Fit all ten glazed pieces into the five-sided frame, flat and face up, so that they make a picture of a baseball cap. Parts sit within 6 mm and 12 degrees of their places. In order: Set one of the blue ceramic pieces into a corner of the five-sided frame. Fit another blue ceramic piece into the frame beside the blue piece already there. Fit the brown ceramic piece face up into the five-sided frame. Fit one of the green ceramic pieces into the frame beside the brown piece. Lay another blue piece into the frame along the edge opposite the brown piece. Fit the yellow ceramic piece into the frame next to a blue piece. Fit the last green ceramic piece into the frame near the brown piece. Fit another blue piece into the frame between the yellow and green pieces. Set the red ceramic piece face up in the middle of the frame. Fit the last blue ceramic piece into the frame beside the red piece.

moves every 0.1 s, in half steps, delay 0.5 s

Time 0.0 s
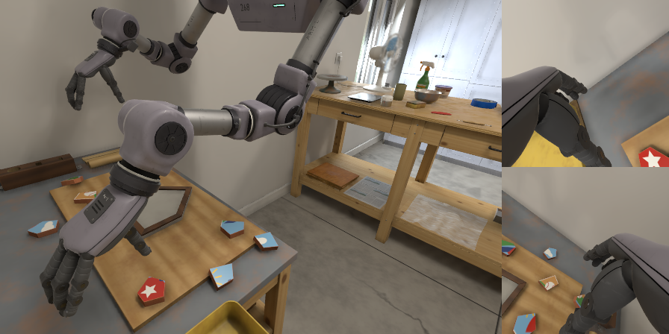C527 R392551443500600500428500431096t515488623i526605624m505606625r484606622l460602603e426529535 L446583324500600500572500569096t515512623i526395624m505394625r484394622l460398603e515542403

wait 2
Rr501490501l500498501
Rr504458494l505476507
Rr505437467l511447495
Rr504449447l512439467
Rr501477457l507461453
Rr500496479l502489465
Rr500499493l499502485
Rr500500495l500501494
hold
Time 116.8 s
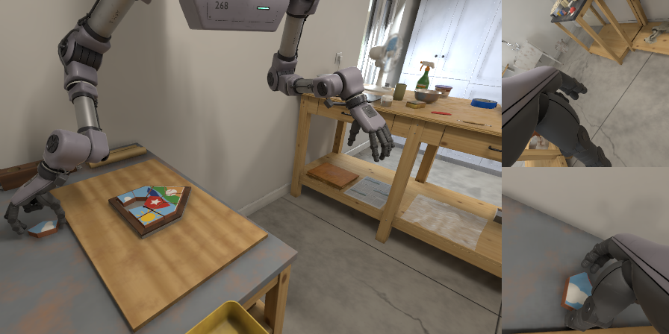C527 R366617389500600500407500463071t515503624i524590625m505590625r489540566l473538559e375522465 L590584446517598509456499590096t515512623i526395624m505394625r484394622l460398603e529544532

Rt500502500i500498500m500498500
Rt500506500i500495500m500495500
Rt500509500i499492500m500491500
Rt500511500i499490500m500490500
Rt500506500i499494500
Rt501503500i500499500m500500499
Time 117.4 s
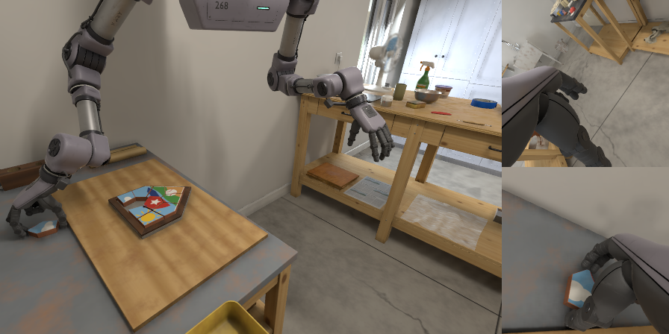C527 R366619390500600500407500463071t515503624i524590625m505590625r489540566l473538559e376524465 L590584446517598509456499590096t515512623i526395624m505394625r484394622l460398603e529544532

Rt501508500i500499500m500499499r500500497l500500498
Rt501512499i500497500m500497499
R500498500t500510499r500500497l500500497
R500488500t500511499i500493499m500493499r500500497
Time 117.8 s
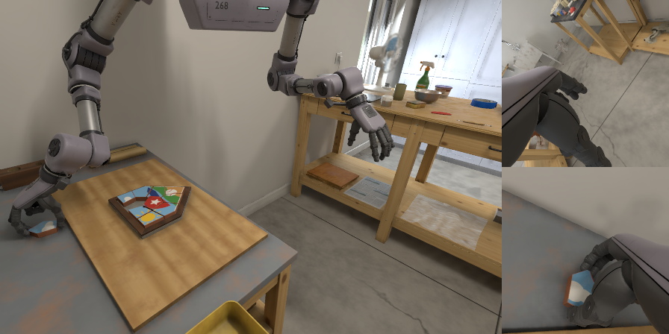C527 R366619390500600500407500463056t515511624i524582626m505582625r489540566l473538559e376524465 L590584446517598509456499590096t515512623i526395624m505394625r484394622l460398603e529544532

R500478500i499492499m500492499l500500498
R503464497500498500500r500500497l500500498
R515454491502490501500t501512499i500494500r500501497l500500498
R542452477502472501500
R573458461500452500500m500494499r500501497l500501498
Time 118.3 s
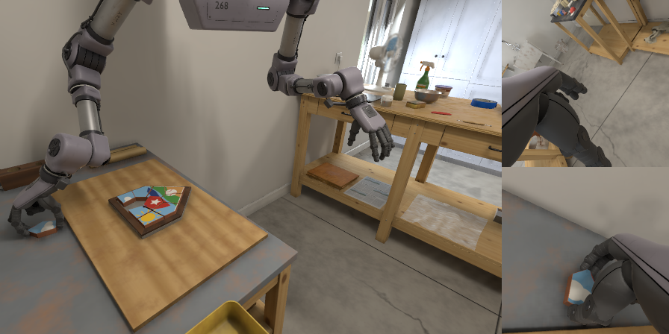C527 R366619390500600500407500463055t515513624i524583626m505583625r489540563l473538557e376524465 L590584446517598509456499590096t515512623i526395624m505394625r484394622l460398603e529544532

R596474451500432500500
R607488450500420500500
R608498455500414497500r500501499l500501499
R601500460500412497500
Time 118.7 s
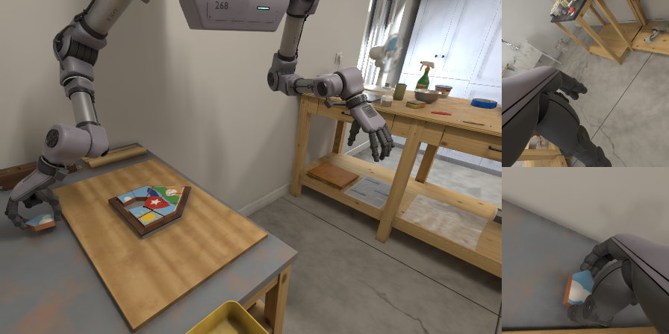C527 R367612389500600500408500460054t515512624i524581625m505581625r488541559l473538554e371518464 L590584446517598509456499590096t515512623i526395624m505394625r484394622l460398603e529544532

R589500469498414499500
R582500478498416499500l500501499
R571500488500418497500
R561500495501420498500
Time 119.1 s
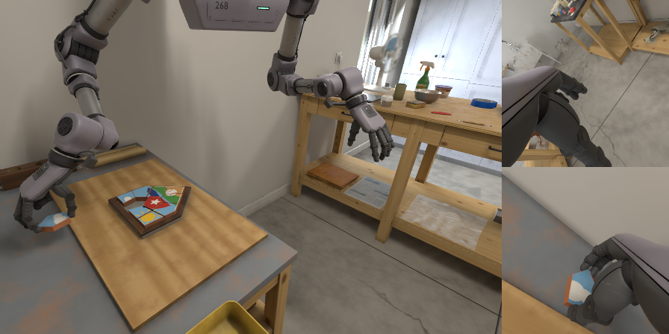C527 R386606379499600501436500423054t515512624i524581626m505582625r488542557l473539552e373520465 L590584446517598510456499590096t515512623i526395624m505394625r484394622l460398603e529544532

R550498502500426500500
R545500508498426499500
R537500514500428497500
R531500522501428498500
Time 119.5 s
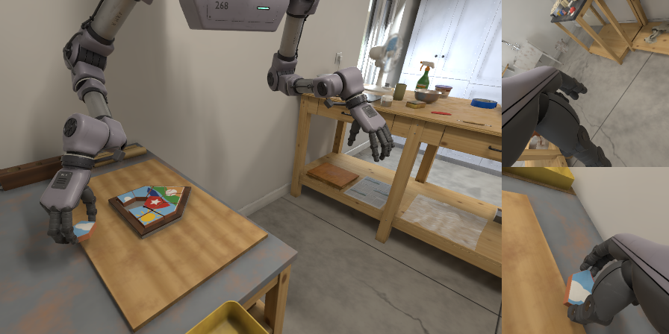C527 R406606373499600500495500400054t515512624i524581626m505582625r488543556l472539552e377524465 L590584446517598510456499590096t515512623i526395624m505394625r484394622l460398603e529544532

R526500528501426498500
R521500535503424500500
R513498544503422500500
R509498553501418498500
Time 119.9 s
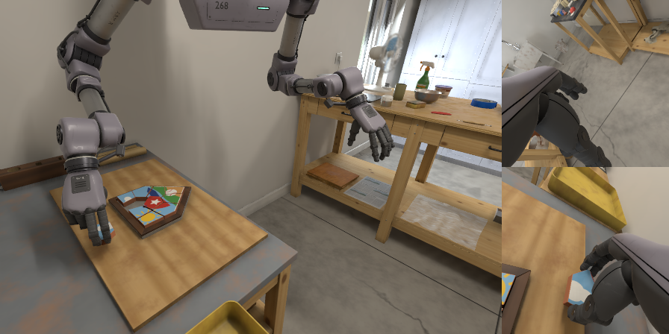C527 R418606373499600499555500416054t515512624i524581626m505582625r488543556l472540551e373522458 L590584446517598510456499590096t515512623i526395624m505394625r484394622l460398603e529544532

R501500565501414498500
R494500572503414500500
R484500584503414500500
R476502591503414500500
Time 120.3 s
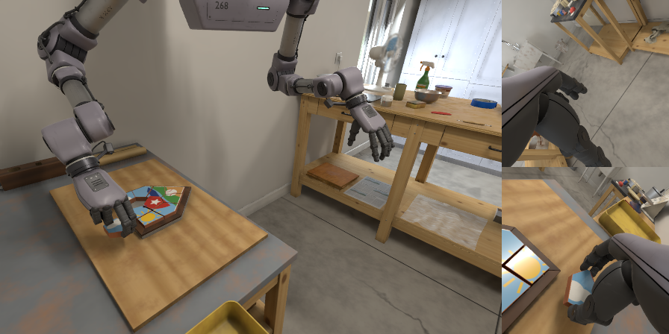C527 R423606379499600499587500451054t515512624i524581626m505582625r488543556l472540551e369517451 L590584446517598510456499590096t515512623i526395624m505394625r484394622l460398603e529544532

R472510586504424501500
R475516572504440501500
R482514547503464500500
R491512524503484500500
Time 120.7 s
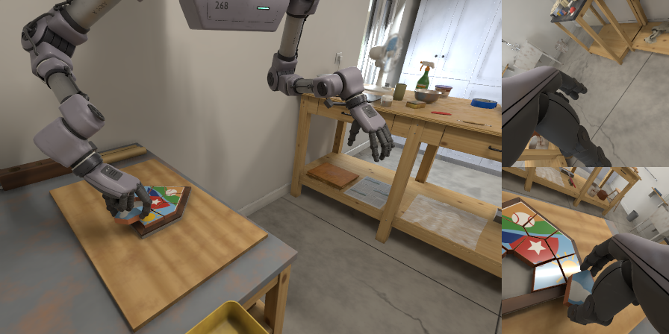C527 R424606392499600498599501511054t515512624i524581626m505582625r488543556l472540551e366513445 L590584446517598510456499590096t515512623i526395624m505394625r484394622l460398603e529544532

R497506507502494501500
hold
hold
hold
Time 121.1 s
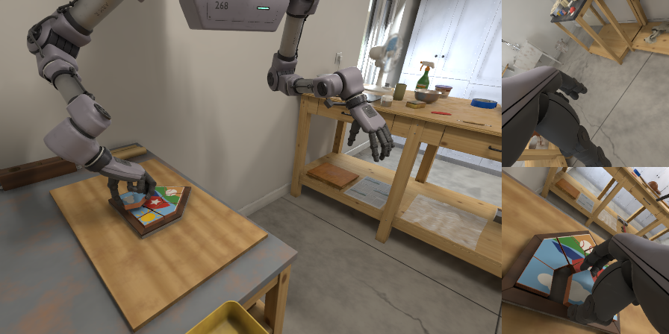C527 R419608409500600499579500562054t515512624i524581626m505582625r488543556l472540551e367515449 L590584446517598510456499590096t515512623i526395624m505394625r484394622l460398603e529544532

R499502502
hold
R499506502
R497508500501500498500
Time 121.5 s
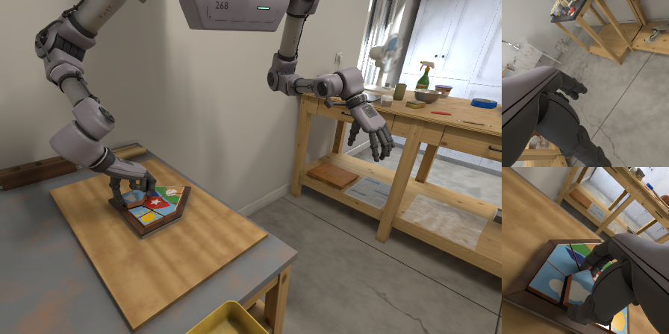C527 R418609412500600500573500568054t515512624i524581626m505582625r488543556l472540551e369517452 L590584446517598509456499590096t515512623i526395624m505394625r484394622l460398603e529544532

R498508499504500495500
R497506497508500491500
R497506497509500489500
R497506497509502489500
R500504497508502493500
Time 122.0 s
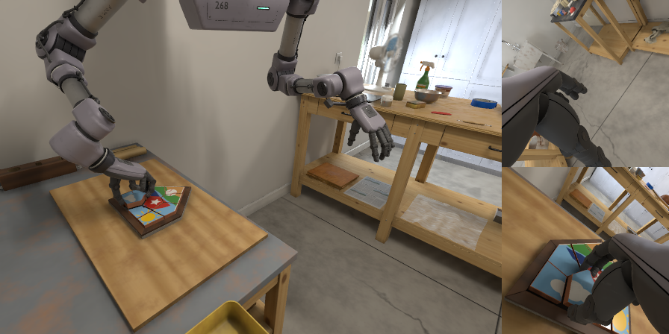C527 R418610413500600500574500568054t515512624i524581626m505582625r488543556l472540551e369518452 L590584446517598509456499590096t515512623i526395624m505394625r484394622l460398603e529544532

hold
R500500500500500500500
hold
hold
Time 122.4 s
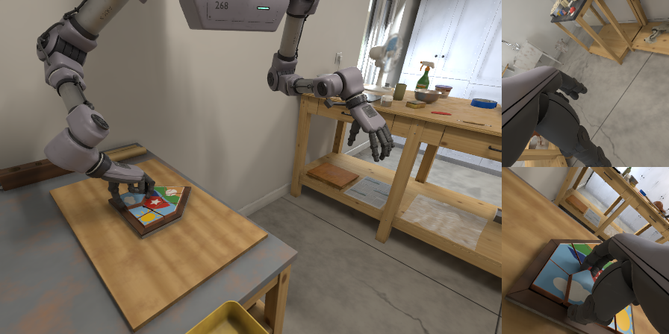C527 R417612412506600504573493568054t515512624i524581626m505582625r488543556l472540551e370519450 L590584446517598509456499590096t515512623i526395624m505394625r484394622l460398603e529544532

Rt500509499i500496499m500496499
Rt500503500i500498500m500499500
Rt500499500i500501500m500501500
hold
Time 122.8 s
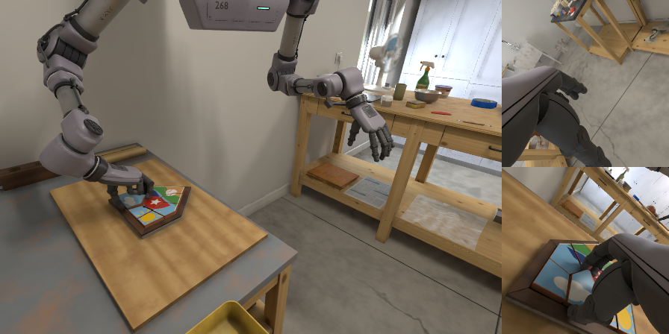C527 R417612412509599507574488567054t515512624i524581626m505582625r488543556l472540551e371520449 L590584446517598509456499590096t515512623i526395624m505394625r484394622l460398603e529544532

Rt500499500i500501500m500501500
Ri500501500m500501500
Rt500498500i500503500m500502500
Rm500502500
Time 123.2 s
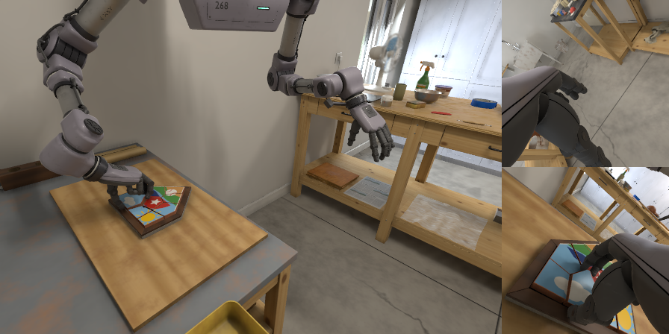C527 R417612412509599507574489567055t514512624i524582625m505582625r488543556l472540551e371520449 L590584446517598509456499590096t515512623i526395624m505394625r484394622l460398603e529544532

R500498500i500501500
R500494500r500498505l500499504
R500488500r500499505
R500478500r500499505l500499504
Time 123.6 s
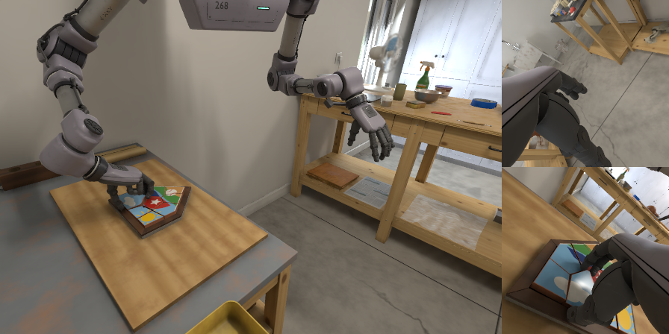C527 R417612412509599507574489567059t514510625i524584625m505584625r488543556l472540551e371520449 L590584446517598509456499590096t515512623i526395624m505394625r484394622l460398603e529544532

R501470498r500499505l500499504
R505468491r500499505l500499504
R511460483497500503500
R521440468495500506500t501500500l500499502
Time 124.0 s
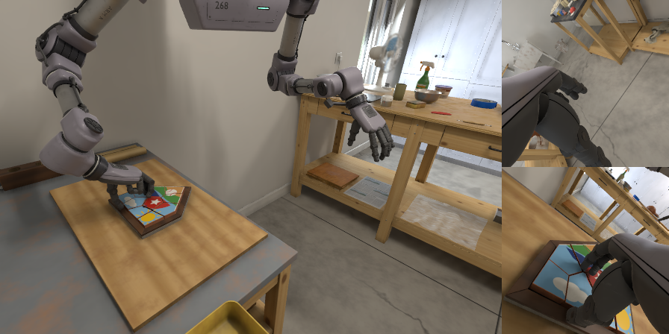C527 R417611412509599507574489567062t514509624i524585625m505585625r488541558l472539553e370519449 L590584446517598509456499590096t515512623i526395624m505394625r484394622l460398603e529544532

R529420454494500508500
R533414449494500508500
R534416451494500508500
R526436462495500503500
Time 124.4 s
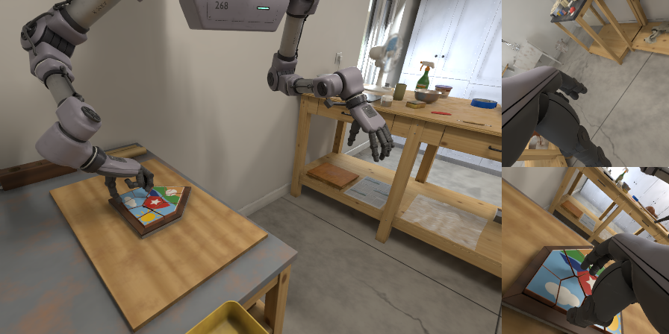C527 R418605411508599507574489567062t514508624i524585625m505585625r489540565l473538558e366513445 L590584446517598509456499590096t515512623i526395624m505394625r484394622l460398603e529544532

R517460475496500502500
R508484491
R503496497
hold
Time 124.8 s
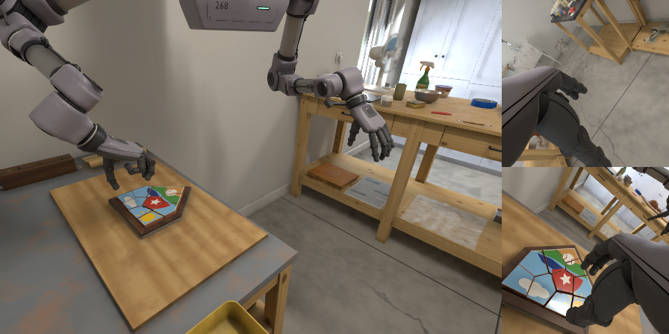C527 R424588401502600502574497567062t515508625i524585625m505585625r489540566l473537559e360499432 L590584446517598509456499590096t515512623i526395624m505394625r484394622l460398603e529544532

hold
hold
hold
hold
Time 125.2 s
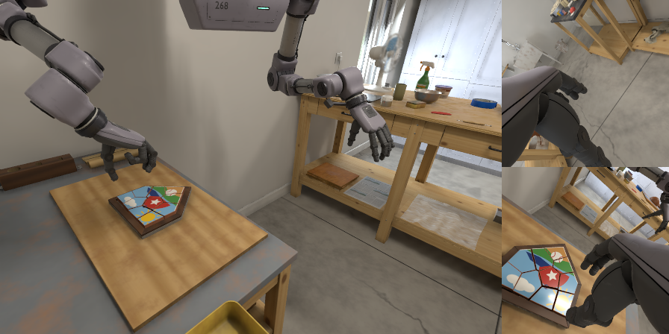C527 R427580397500600500574500567062t515508625i524585625m505585625r489540566l473537559e360488421 L590584446517598510456499590096t515512623i526395624m505394625r484394622l460398603e529544532

hold
hold
hold
hold
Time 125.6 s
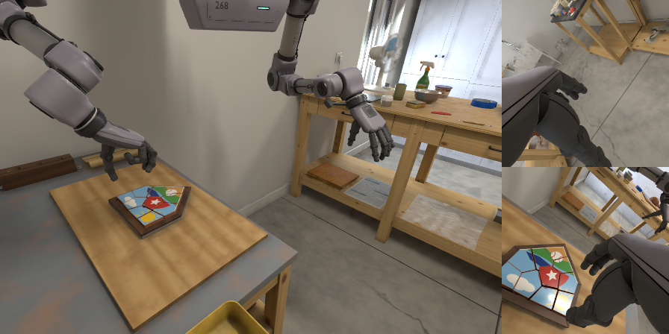C527 R427580397500600500574500567062t515508625i524585625m505585625r489540566l473537559e360487421 L590584446517598509456499590096t515512623i526395624m505394625r484394622l460398603e529544532

hold
hold
hold
hold
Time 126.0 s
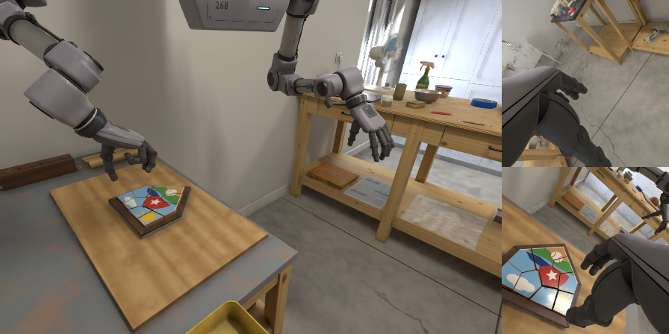C527 R427580397500600500574500567062t515508625i524585625m505585625r489540566l473537559e360487421 L590584446517598509456499590096t515512623i526395624m505394625r484394622l460398603e529544532

done
